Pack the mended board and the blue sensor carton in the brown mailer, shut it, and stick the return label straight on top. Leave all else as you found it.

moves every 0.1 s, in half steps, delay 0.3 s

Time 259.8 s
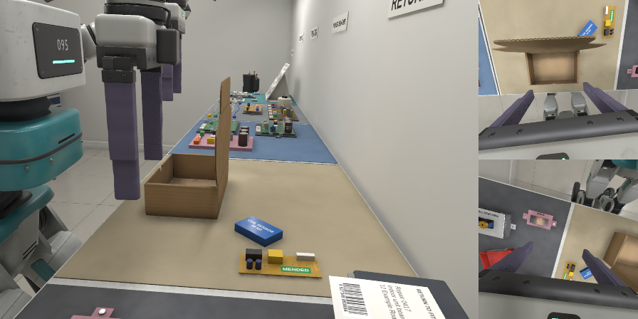C517 R471538351500600500496500600128e409467308 L464524439500600500504500400128e452472511

R494496479500508498500e481504492
R494496475502510498500e479506492
R493496473502510498500e475508491
R491496471502510498500e475510489
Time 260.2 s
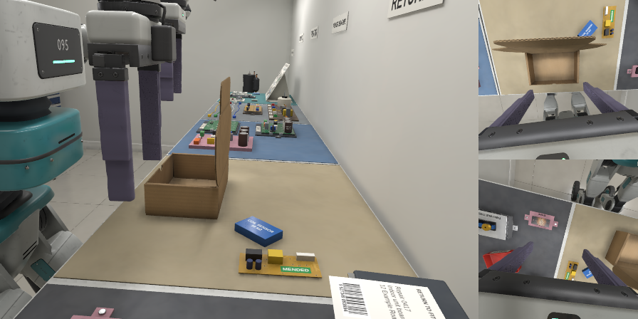C517 R470537348501600500499500600128e407468307 L464524439500600500504500400128e452472511

R489498471502512498500e473512489
R489500471504512498500e471514489
R487502473504512498500e471520487
R487502473506512499500e471522487
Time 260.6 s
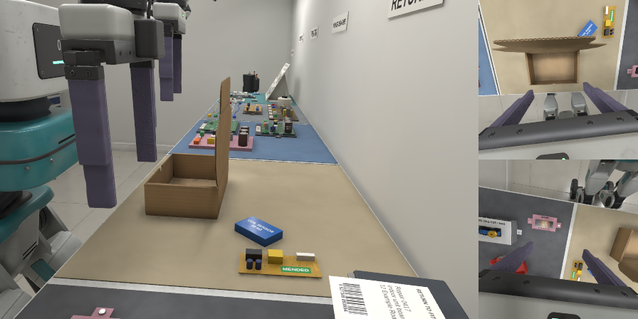C517 R468536342503600502507498600128e401470304 L464524439500600500504500400128e452472511

R486506477508512499500e471524487
R486508478508512499500e473528487
R486510482508510501500e477532488
R487512489510508501500
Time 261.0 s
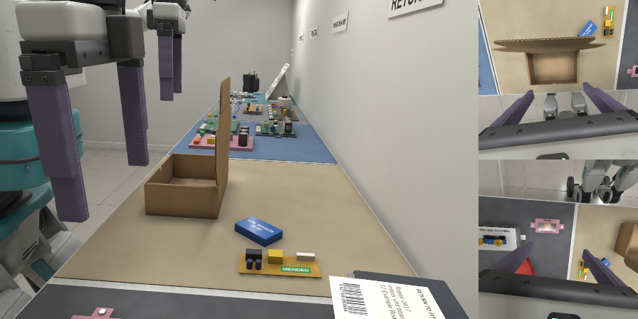C517 R466536336504600506516494599128e394474301 L464524439500600500504500400128e452472512

R489514493510508501500e483538488
R492516499510506501500e487540489
R493518505510504501500e493542489
R495518510510502501500e499540492
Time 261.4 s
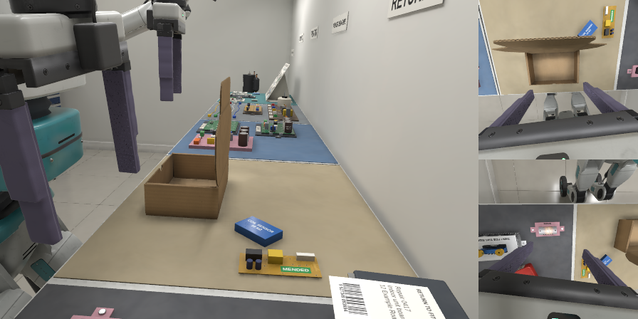C517 R463539333506599513523486596128e389482299 L464525439500600500504500400128e452472512

R498518516510498501500e505542492
R502518520510496501500e513544493
R506514525510496501500e521538496
R505512529508494503500e522532496
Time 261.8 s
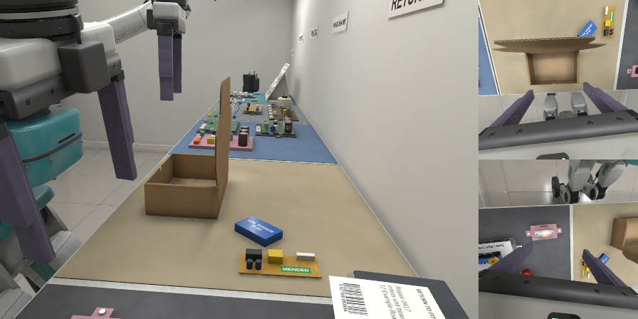C517 R462542333506598521527478594128e387490296 L464524439500600500504500400128e452472512

R507510531506492503500e528530497
R511508531504490500500e530526501
R511506531502490500500e532522501
R511502529500488500500e534516503
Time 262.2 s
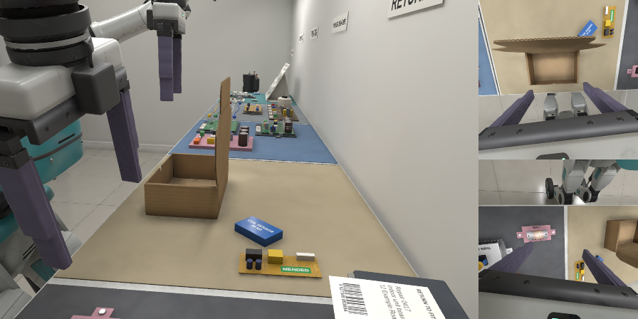C517 R462546339504596528524472593128e391499295 L464525439500600500504500400128e452472511

R511498529498488500500e536508504 Le500496500
R509498527496488500500e536500506 Le498498500
R512494525494488499500e538494506 Le498502500
R512490521492488499500e537492510
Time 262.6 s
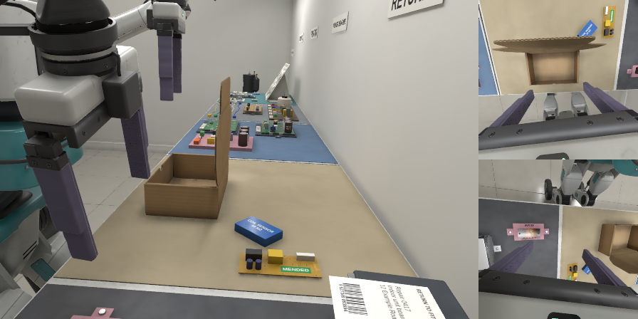C517 R465547345501595530516470594128e398504296 L464524439500600500504500400128e452472511

R510490517490490499500e533486507 Le500500498
R507492513490490499500e527484509
R507488509490490499500e525482509
R507488507488492499500e523478508
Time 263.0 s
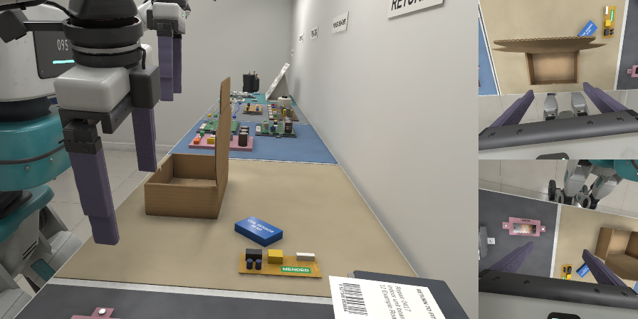C517 R467546351499597526508474596128e406503297 L464525439500600500504500400128e452472511

R508488503488494499500e523474510
R506488501488496499500e517478508
R506488497488496499500e513476507
R506488497490496497500e509476507
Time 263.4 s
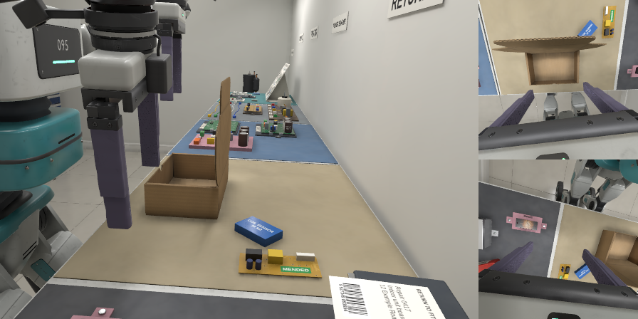C517 R469543353498598517501483598128e412499299 L464524439500600500504500400128e452471511

R504488496490496497500e507476507
R503490494490498499500e509480507
R503490494492500499500e506484505
R503492494494500499500e504486504
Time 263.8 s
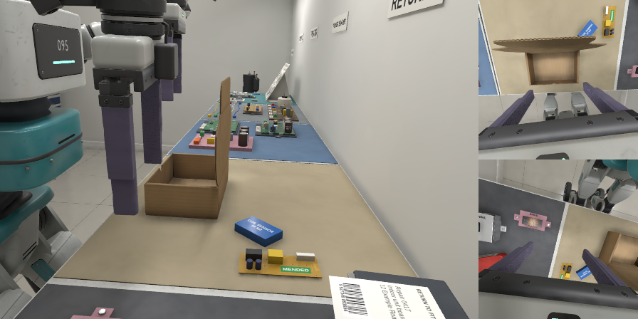C517 R470541352499600509498491600128e415494301 L464525439500600500504500400128e452472511

R502492496494498499500e504486504
R502494496
R500496498498500500500
hold
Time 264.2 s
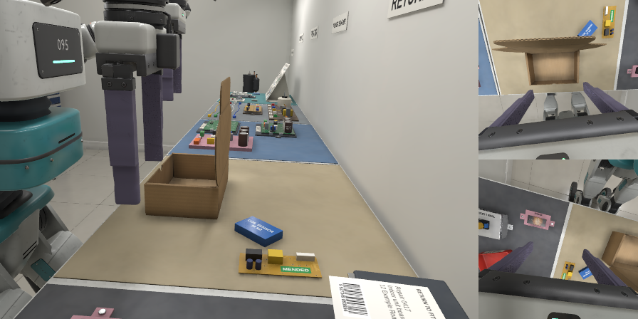C517 R471539351500600502497498600128e416490302 L464525439500600500504500400128e452472511

R500500500
hold
hold
R514510505500500500496
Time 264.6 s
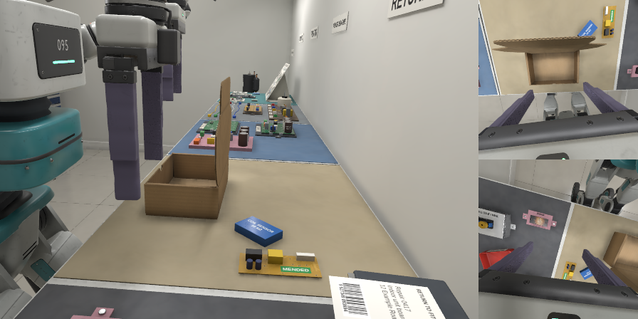C517 R471538351500600500496500600128e416489302 L464524439500600500504500400128e452472511

R529520513500502500488
R546532523
R561544530498502498478
R573552533498504498500
R581556536500504498483e566496543
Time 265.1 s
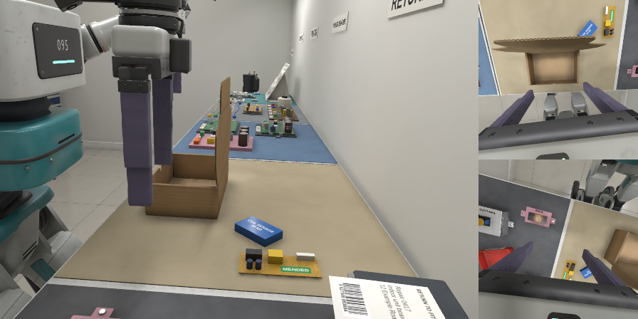C517 R475541353500600500497500600128e419488303 L464524439500600500504500400128e452472511

R583558538500504498500e567498549
R583558538500504498480e567504553
R583558538500504498500
R581558538500504498500
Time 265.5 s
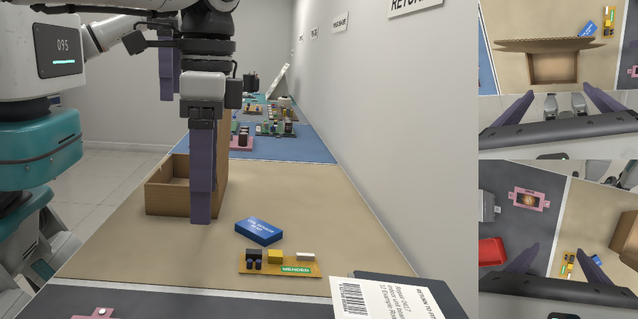C517 R491552360499600500499500600096e432487311 L464524439500600500504500400128e452471511

R577552536500504498500
R567546531
R550534523500502496500
R535522516
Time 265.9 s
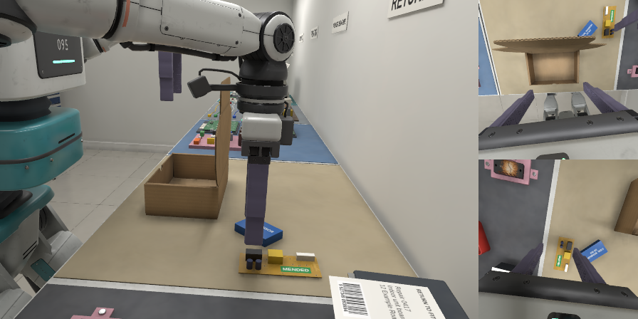C517 R508565368499600499502501600076e447489324 L464525439500600500504500400128e452471511

R517510508500502498500
hold
hold
hold
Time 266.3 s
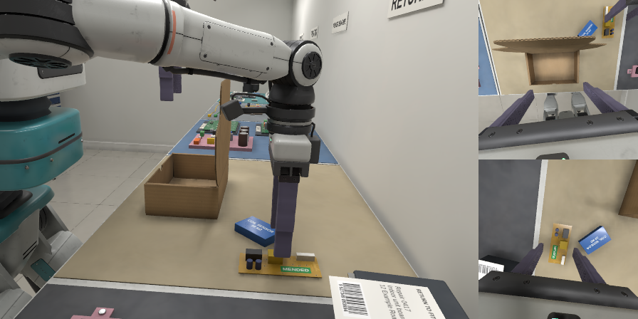C517 R518572373500600499504501600076e454494333 L464524439500600500504500400128e452471511

hold
R502510500500500500496
R502522502500498500494
R500532502
R498536502502500500500
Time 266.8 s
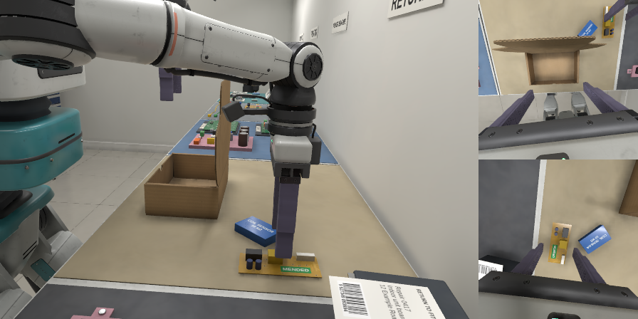C517 R518572373500600500504500600076e455494334 L464524439500600500504500400128e452471511

R500534500
R500530500
R500524500
R500520500
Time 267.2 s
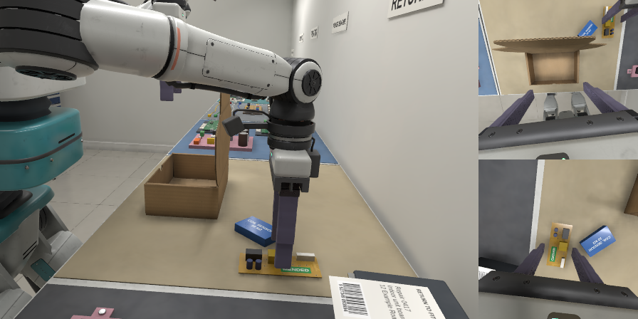C517 R518578373500600500504500600070e455497334 L464524439500600500504500400128e452471512

R500512500
hold
hold
R500502500500500500480
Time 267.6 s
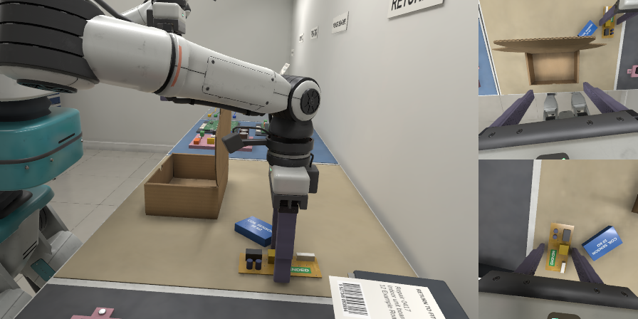C517 R518583373500600500504500600070e456500334 L464524439500600500504500400128e452471512

hold
hold
hold
R500500500
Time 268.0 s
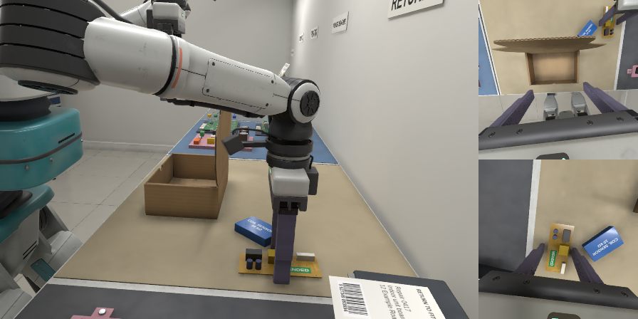C517 R518583373500600500504500600068e456500335 L464524439500600500504500400128e452471512

R500486500
R500464500e496478498
R500440500e492466495
R500426500
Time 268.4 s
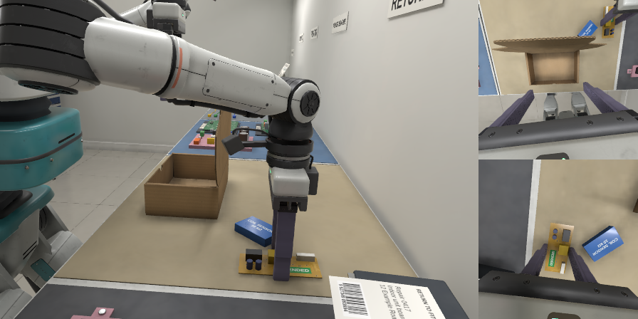C517 R518583373500600500504500600055e456500335 L464525439500600500504500400128e452471512

R500436500
R500456500
R500478500
hold
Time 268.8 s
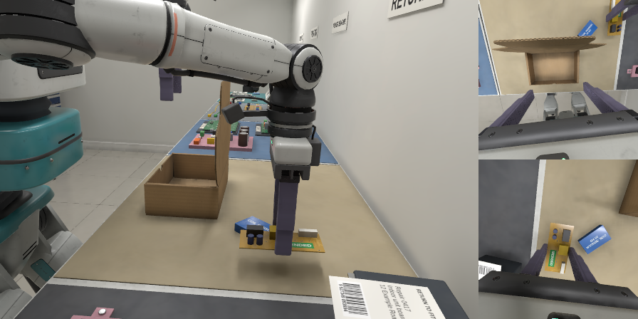C517 R518570373501600500504500600055e455494334 L464524439500600500504500400128e452472511

hold
hold
R487490505 L494500516
R473476509 L491498533
R454458515 L484494555
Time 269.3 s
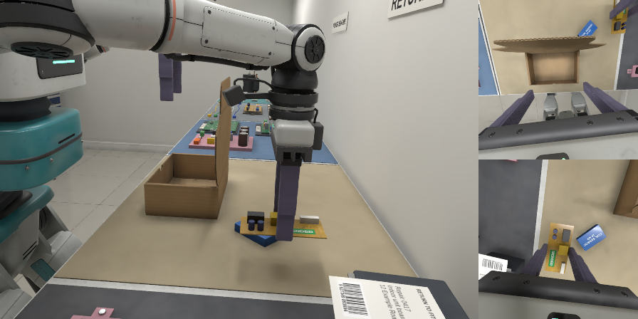C517 R518566373500600500504500600055e454492334 L464524439500600500504500400128e452472511

R436448520 L479494570
R417454528 L473492586
R404468531e469476469 L470492594
R398484532e471480471 L473492588e452504578
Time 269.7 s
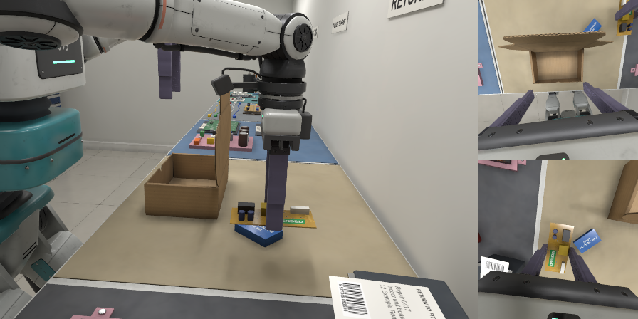C517 R513561375501600500504500600055e452489331 L462524445500600500504500400128e450472518

R396494534e474486475 L478494576e447492565
R394498536e480492482 L484496557e457494546
R396500538500502502500e485490488 L488496537
R408504551e503488508 L494498518
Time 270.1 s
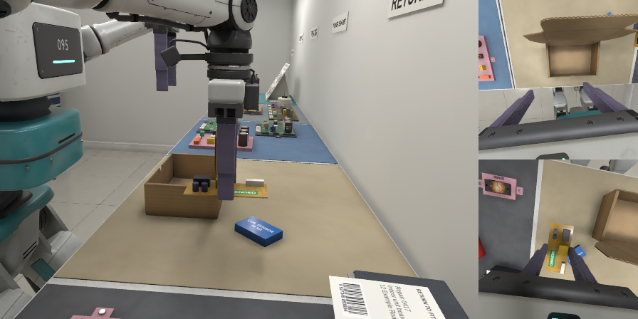C517 R493554382501600500504500600055e445484324 L456522464500600499504499400128e441474536

R427506569502502504500e523484532
R461512591e546484563
R494516602e558488586
R513518608
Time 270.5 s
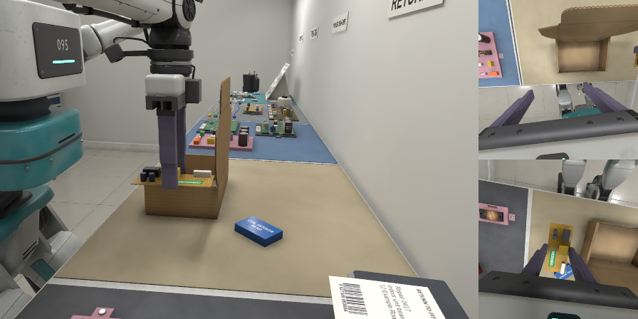C517 R471554391502600499505500600055e442481322 L454522473500600500504500400128e435474544

R519516606
R520516599502502498500
R519514586 L500500500
R515510566
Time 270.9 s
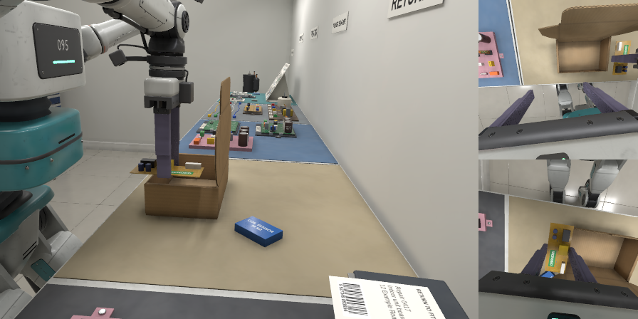C517 R468557412499600499505501600055e453478339 L454522473500600500504500400128e435474543

R512506543
R506504521
hold
hold
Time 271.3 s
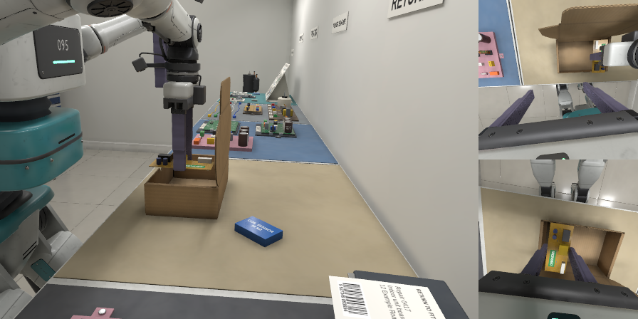C517 R471560430500600500506500600055e460480357 L454522473500600500504500400128e435474543

hold
R508512499e501500508
R514526499
R510544499
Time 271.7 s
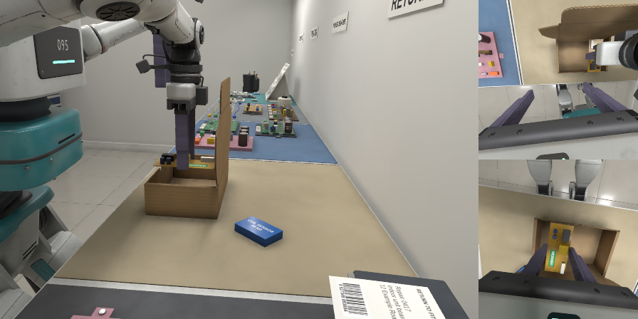C517 R472560433500600500506500600055e461481359 L454522473500600500504500400128e435474543

R504560500
R500564500
R500558500
R500546500
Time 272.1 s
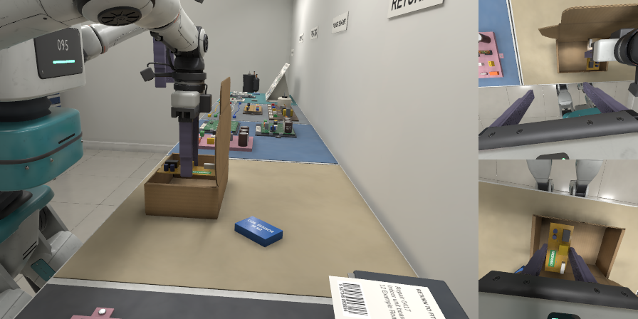C517 R474566433500600500506500600055e462483360 L454522473500600500504500400128e435474543

R500534500
R500524500
R500518500498500500511
R500510500
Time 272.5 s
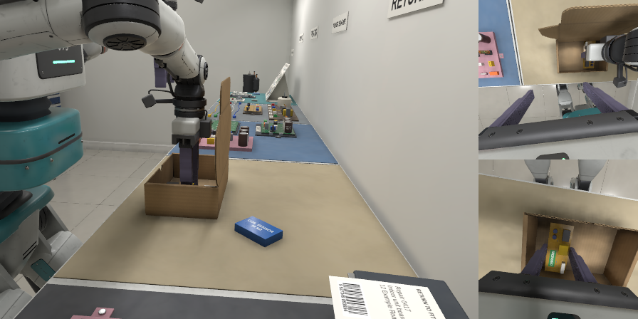C517 R474579433500600500506500600055e464490361 L454522473500600500504500400128e435474543

R500504500500500500500
hold
hold
hold
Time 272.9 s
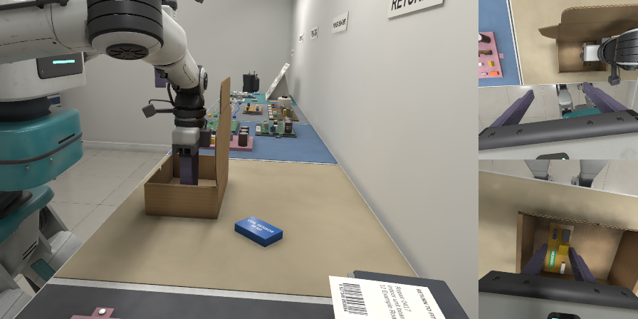C517 R474583433500600499506501600055e464492362 L454522473500600500504500400128e435474543

R500498500
R500484500
R500464500
R500438500e491460493
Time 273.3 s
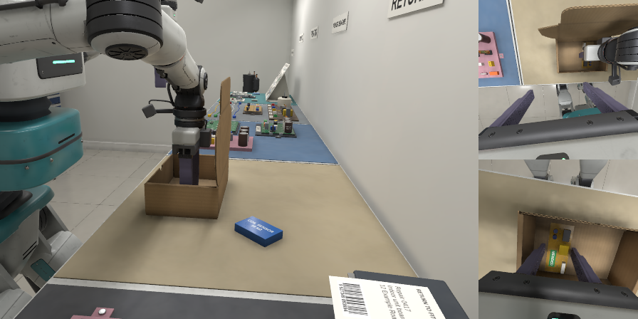C517 R474583433500600500506500600066e464492362 L454522473500600500504500400128e435474543

R500420498
R497416486500502502500
R493422469502506504500
R486442436501512506500
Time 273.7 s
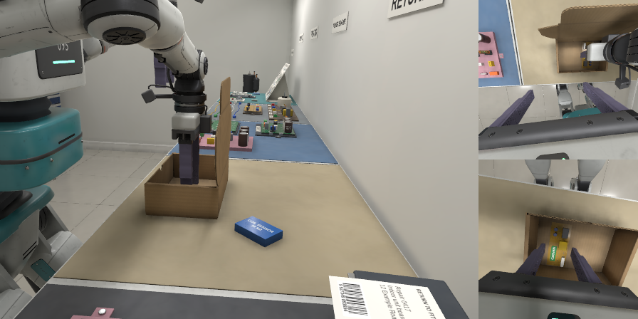C517 R474573433500600500506500600066e463487361 L454522473500600500504500400128e435474543

R481464408503516506500
R480474396503518508500
R481474394503520510500e448498398
R478474395503520510500e439500403
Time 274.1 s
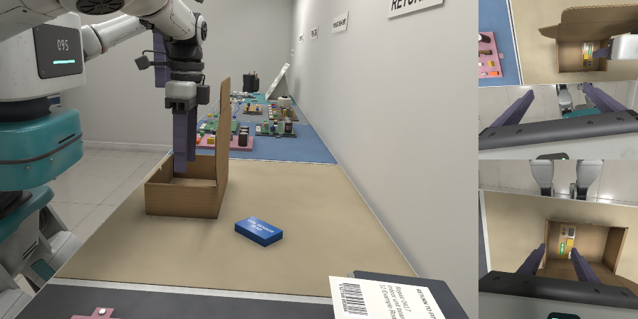C517 R472558423497600501513499599066e459480352 L454522473500600500504500400128e435474543

R478474395503518508500e433508409
R481474394501518510500
R488476398501520510503
R518486423503526512500
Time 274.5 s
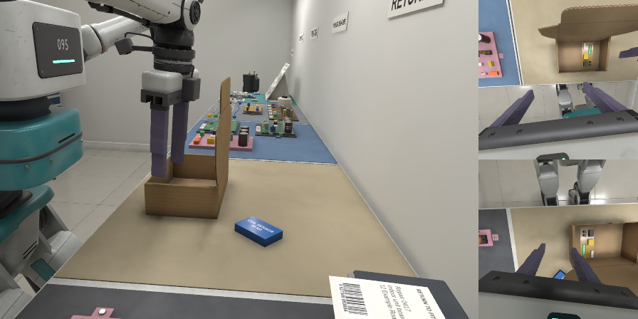C517 R468552400492599506527497596066e447480329 L454522473500600500504500400128e435474543

R553498455505528515500
R581512498503526512500
R593520534503522510500e561494556
R597526550503520508500
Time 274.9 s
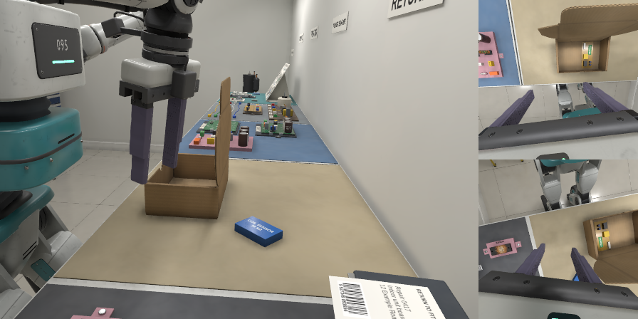C517 R469548381485598511544496590069e434484313 L453522473500600500504500400128e435474543

R597532552503520506500
R592546549503520506500 L500500500
R586554547503520506500
R576560542504518504500
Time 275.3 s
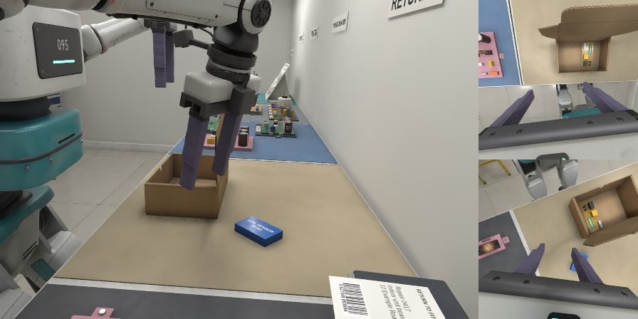C517 R488552387479596517558498581069e445485323 L454522473500600500504500400128e435474543

R563558534502514502500
R546546525502512502500
R530530517502508500500
R517516510
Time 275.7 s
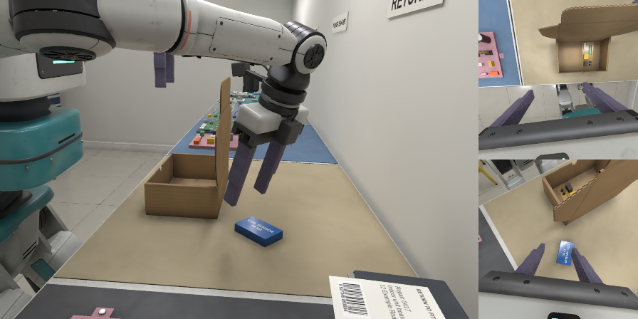C517 R506564396476594523569500573069e457492339 L454522473500600500504500400128e435474543

hold
hold
hold
R500512500500502500497
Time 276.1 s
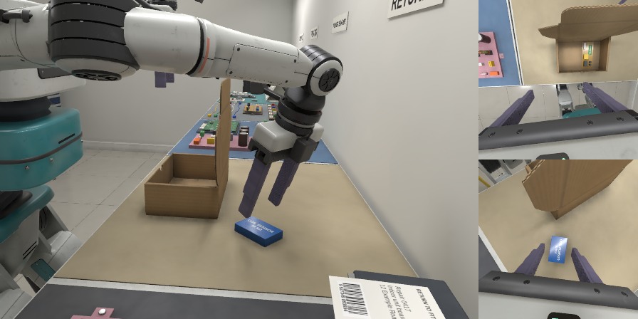C517 R511569399476594525572500569069e461497347 L454522473500600500504500400128e435474543

R500524502500502500495
R500534502
R500536500
R500534500
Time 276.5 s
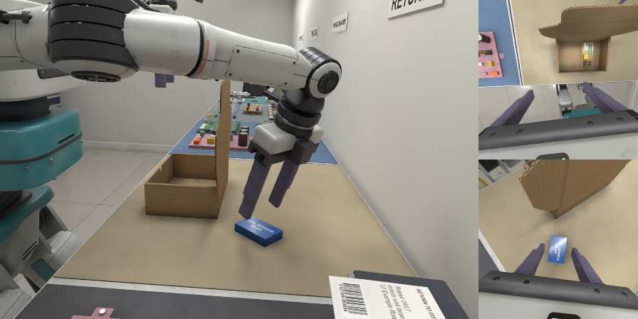C517 R511571399477594525573500569069e461498347 L454522473500600500504500400128e435474543

R500530500
R500526500
R500520500
R500512500
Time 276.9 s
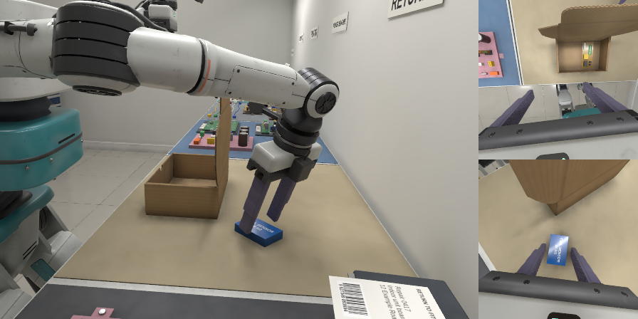C517 R511578399477594525573500569064e462502347 L454522473500600500504500400128e435474543

hold
hold
R500500500500500500483
hold
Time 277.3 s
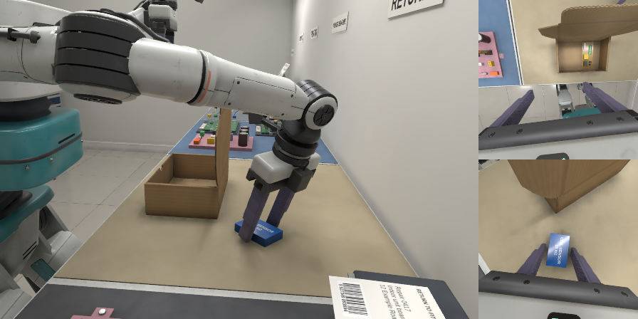C517 R511582399477594525573500569064e462504348 L454522473500600500504500400128e435474543

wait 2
R500496500
R500482500e502484502
R500462500
R500442500
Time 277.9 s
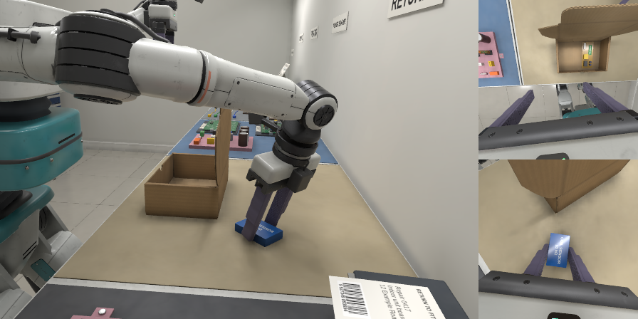C517 R511582399477594525573500569049e462504348 L454522473500600500504500400128e435474543

R500430500
R500438500
R498456500
R500478500
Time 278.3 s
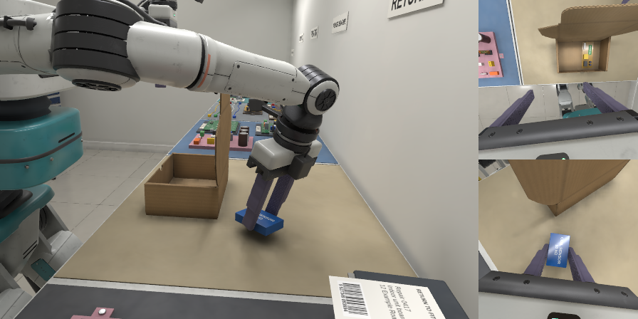C517 R511575399477594525573500569049e462499347 L454522473500600500504500400128e435474543

hold
R500500502
hold
hold
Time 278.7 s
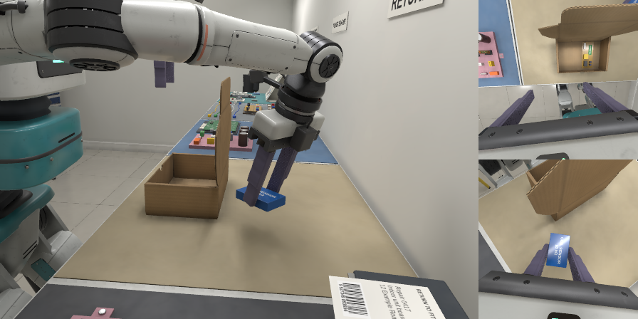C517 R511565399477594525573500569049e461495347 L454522473500600500504500400128e435474543

hold
R500484496500506500500 L496498516
R503466490500514500500 L491498533
R504442484500524500500 L482496555
R504426480500532500500 L479494570
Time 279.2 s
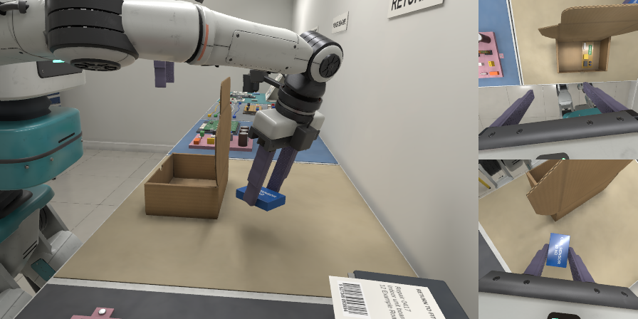C517 R511564399477594525573500568049e461495347 L454522474500600500504500400128e435474543

R507408475500540500500 L473492586
R505396470500546502500e469448469 L472492594
R493394471500552502500e460442460 L473494588e429530547
R477404474500556500500 L476494576e438524536
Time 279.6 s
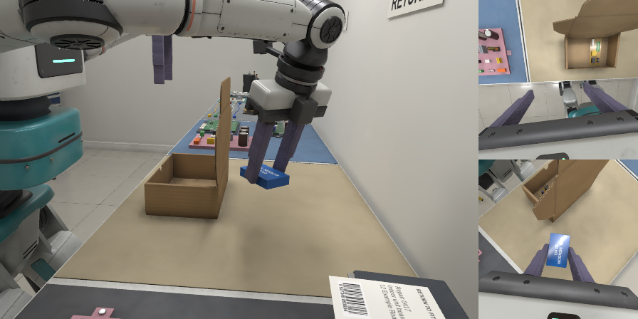C517 R512551396483594529585500552049e458489342 L450521487500600500504500400128e427478552

R445432482500556500500 L482494557e455518524
R414462493500554500500 L490496537e471508513
R397484502500550502500 L496498518
R393496505500548502500
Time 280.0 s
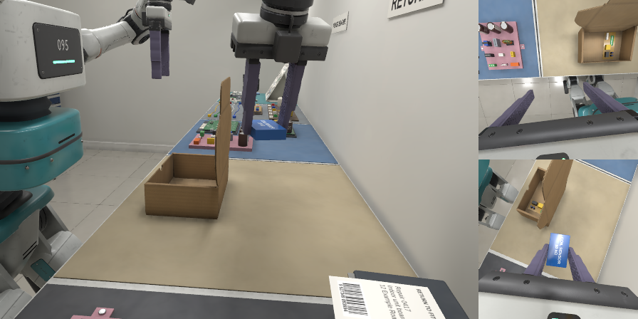C517 R509529390495594534599499515049e449478332 L444519505500600499504499400128e412485563

R391502507500546502500
R391502509500548502500
R399510524500552502500e448490475
R415520542500556502500e472470499
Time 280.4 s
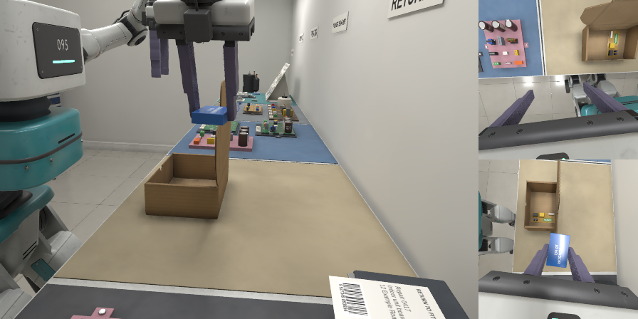C517 R487526390508594533597499477049e432474316 L444519508500600500504500400128e408486565

R451534567500554502500
R485544589502552502500
R504550599502550502500
R512550600502548500500e568430625
